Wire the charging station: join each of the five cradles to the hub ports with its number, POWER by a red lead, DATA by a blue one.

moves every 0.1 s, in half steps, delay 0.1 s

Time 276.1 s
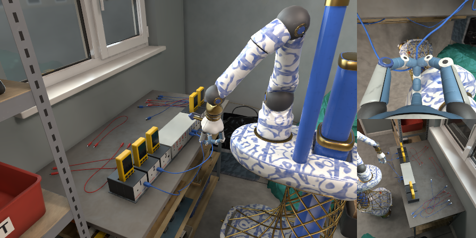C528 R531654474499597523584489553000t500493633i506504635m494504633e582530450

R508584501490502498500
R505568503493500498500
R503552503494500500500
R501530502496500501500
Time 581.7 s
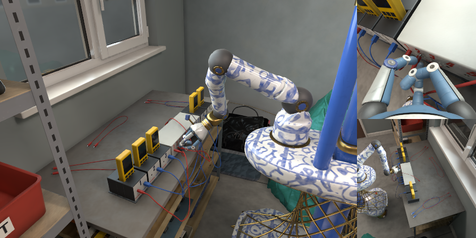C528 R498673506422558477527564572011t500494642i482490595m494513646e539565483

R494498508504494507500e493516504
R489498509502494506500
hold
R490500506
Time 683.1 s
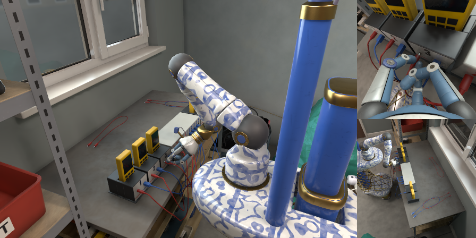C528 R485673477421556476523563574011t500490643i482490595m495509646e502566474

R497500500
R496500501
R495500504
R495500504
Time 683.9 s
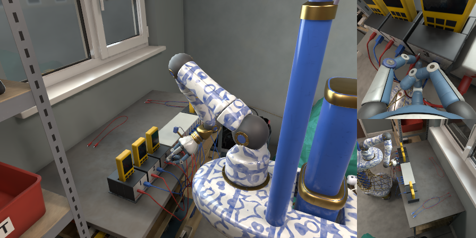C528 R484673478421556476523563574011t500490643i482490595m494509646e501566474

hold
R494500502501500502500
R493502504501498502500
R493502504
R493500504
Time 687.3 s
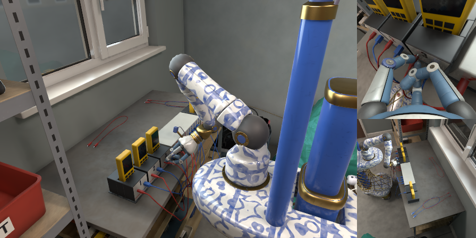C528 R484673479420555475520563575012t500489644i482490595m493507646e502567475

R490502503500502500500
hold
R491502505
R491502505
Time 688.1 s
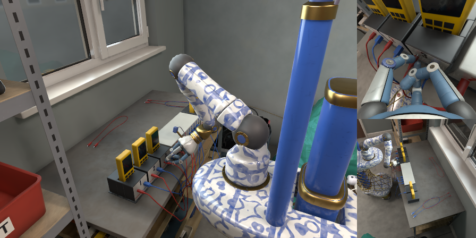C528 R483673479420555475520563575012t500488644i482490595m493506646e502567475

hold
hold
hold
hold
R490502503
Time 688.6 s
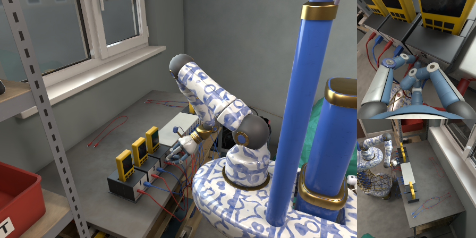C528 R483673479420555475520563575012t500488644i482490595m493506646e502567475

R490504503e489504494
hold
R491502505
hold
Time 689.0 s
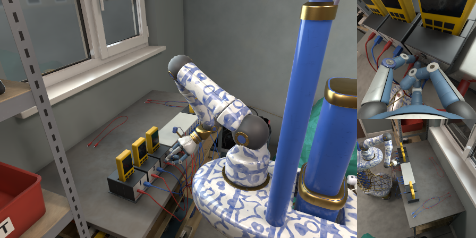C528 R483673479420555475520563575012t500488644i482490595m493506646e501567474

R491502505
hold
hold
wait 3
R491500505
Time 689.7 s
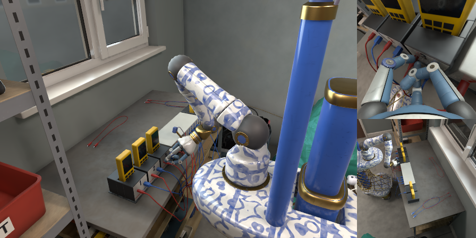C528 R483673479420555475520563575012t500488644i482490595m493506646e501567474

R490500506
hold
R490500503
hold
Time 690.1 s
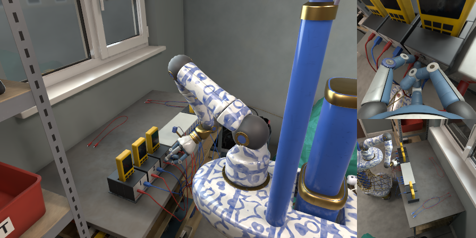C528 R483673479420555475520563575012t500488644i482490595m493506646e501567474

R493502504
R497502503
R502500499
hold
hold
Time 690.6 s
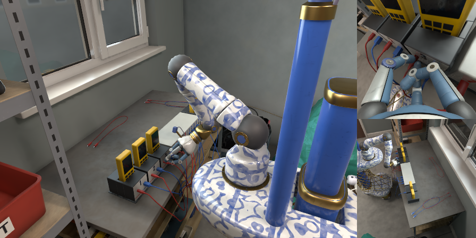C528 R483673479420555476520563575012t500488644i482490595m493506646e501567474

R500500500499500498500t500491500m493504500
Rt500486499m492505499
Rt500487500m491503499
Rt500487499m489503499
Rt500487499m495501501
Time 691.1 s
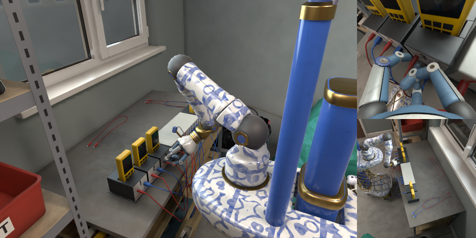C528 R483673479421555475521563575025t500476644i482490595m486509644e501567474

Rt500486499m499500502
Rt500491499m502499502
Rt500497499
hold
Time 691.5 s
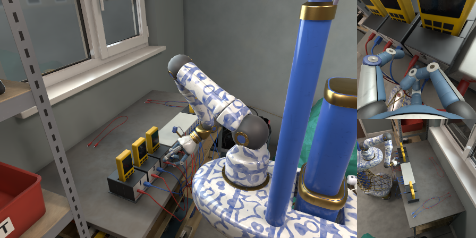C528 R483673479421555475521563575036t500462642i482490595m483509646e501567474

hold
R511492501
R524484503
R539474506
R549466508t500501500
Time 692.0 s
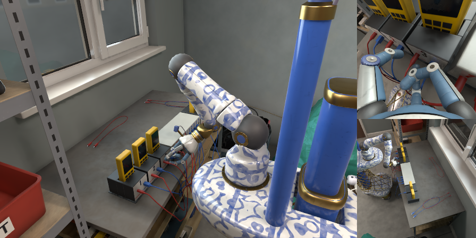C528 R486671479420555475521563575035t500462642i482490595m484508646e504565475

R561456513
R571446515
R575442517e539466503
R571444518
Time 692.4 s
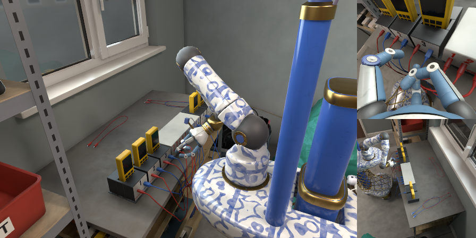C528 R501661482420555476521563575035t500463642i482490595m484509646e512557476

R557454517
R540464513
R521480506
R507494502
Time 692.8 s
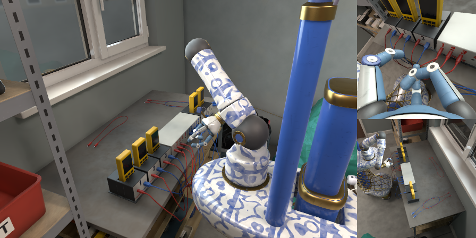C528 R512652485420555476521563575035t500463642i482490595m484509646e518553476

hold
hold
Rt500500499i500500501m500500501
Rt500495502i504502513m493505504
Rt500481506i528516545m475515506
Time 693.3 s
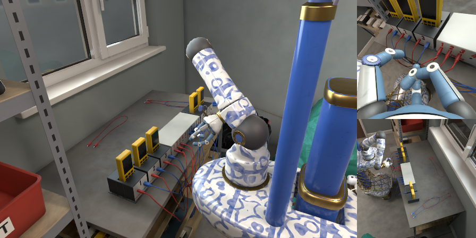C528 R512651485420555475521563575035t500463641i482490596m484509647e518553476

Rt500469507i564537554m460523504
Rt500467503i575543539m459524499
Rt500478500i559534512m466519494
Rt500486498i533519497m480512494
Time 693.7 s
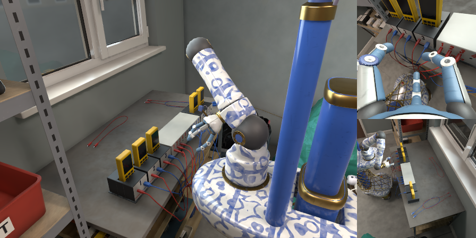C528 R512651485420555475521563575109t500429648i544526653m444533652e518553476

Rt500492498i519511494m490506496
Rt500495499
hold
hold
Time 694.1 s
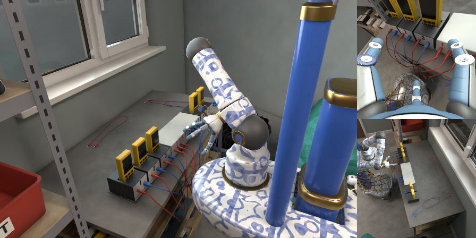C528 R512651485420555475521563575142t500418646i569540647m430541647e518553476

R486490520503494497500t500506500i498498500m502499500
R471478543506486495500t500512500i492495500m507496500
R457468563508478493500t500512500i489494500m510494500
R447460577510474494500t500510500i490494500m510494500e476496478
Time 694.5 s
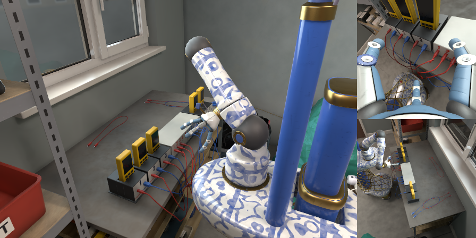C528 R508648491424558471517561578134t500427647i565537647m434538647e516551473

R440456586512472492500t500507500i490494500m509494500e475504487
R436454592513470491500t500505500i490494500m510494500e480512499
R436452594515468493500t500504500i490494500m510495500e485522510
R435452593516466494500t500505500i490494500m510495500e489532520
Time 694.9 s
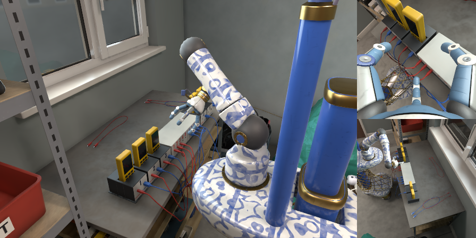C528 R496639510436566460502553585108t500436647i552530647m446531647e511554472

R434450591519464494500t500507500i490494500m510494500e492542531
R435452587523458496500t500508500i490494500m510494500e505544540
R445458568527452498500t500509500i490494495m510494498e515538539
R460462545528452499500t500509500i489494491m510494493
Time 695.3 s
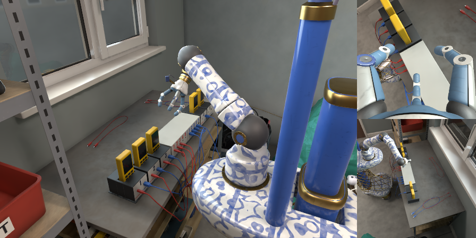C528 R482628529454576454477540589085t500444647i540523647m458524647e512563480

R473472523526458499500t500508500i489494487m510494489
R484484509520466501500t500509498i490495490m510494488
R493490501515474503500t500511493i491495494m510494492
R497494497510482502500t500512489i491495498m510495496
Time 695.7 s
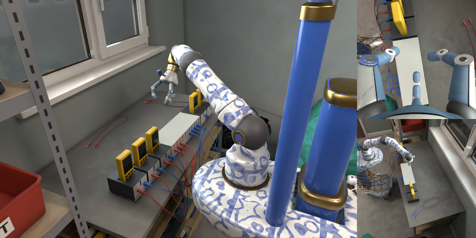C528 R478623534468584456451526584056t500455646i527515633m472516635e511566481

R497496497506490500500t500512488i490494500m509495499
Rt500511492i496497500m505497500
Rt500508496i496498500m504497500
Rt500506499i498499500m504498500
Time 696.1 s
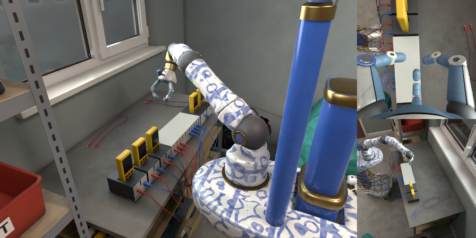C528 R477623533471586457446522581032t500471633i518510633m481511633e510565481

Rt500505500
Rt500505500
Rt500507500
Rt500504498i495497497m505497497 B500497500
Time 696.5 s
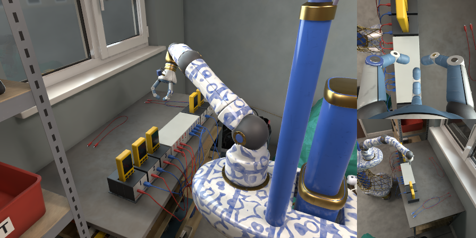C528 R477623533471585457446522581024t500477633i516509633m484510633e510565481

Rt500501500i499500500m500499500 B501491500
Rt500501500i501500500m499500500 B502484500
Rt500501501i502501501 B502478500
B503473500
